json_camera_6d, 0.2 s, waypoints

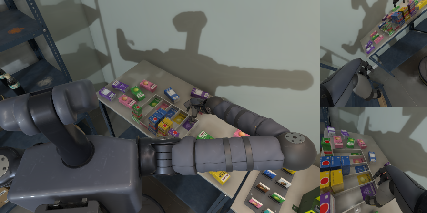R 145 43 959, -22 65 73, -10 -76 65, 38, tips 15 11 124, 15 83 126, 6 44 74, -10 42 63, -21 38 58. L -566 46 876, 1 64 77, -69 56 -46, 37, tips 15 -11 124, 15 -83 125, 6 -43 74, -10 -40 66, -22 -39 59. Camera 877, -1 -64 -77
{"right": {"position": [0.145, 0.043, 0.959], "rotation": [-0.971, -0.070, -0.228, -0.097, -0.756, 0.648], "gripper": 0.038, "thumb": [0.015, 0.011, 0.124], "index": [0.015, 0.083, 0.126], "middle": [0.006, 0.044, 0.074], "ring": [-0.010, 0.042, 0.063], "little": [-0.021, 0.038, 0.058]}, "left": {"position": [-0.566, 0.046, 0.876], "rotation": [0.726, 0.523, -0.446, -0.688, 0.561, -0.461], "gripper": 0.037, "thumb": [0.015, -0.011, 0.124], "index": [0.015, -0.083, 0.125], "middle": [0.006, -0.043, 0.074], "ring": [-0.010, -0.040, 0.066], "little": [-0.022, -0.039, 0.059]}}

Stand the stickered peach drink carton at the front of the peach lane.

{"right": {"position": [0.167, 0.028, 0.982], "rotation": [-0.975, -0.221, -0.023, 0.156, -0.752, 0.640], "gripper": 0.038, "thumb": [0.015, 0.011, 0.124], "index": [0.015, 0.083, 0.125], "middle": [0.006, 0.044, 0.074], "ring": [-0.010, 0.042, 0.064], "little": [-0.021, 0.038, 0.059]}, "left": {"position": [-0.565, 0.046, 0.876], "rotation": [0.727, 0.522, -0.445, -0.686, 0.562, -0.462], "gripper": 0.037, "thumb": [0.015, -0.011, 0.124], "index": [0.015, -0.083, 0.125], "middle": [0.006, -0.044, 0.073], "ring": [-0.010, -0.041, 0.065], "little": [-0.021, -0.039, 0.058]}}
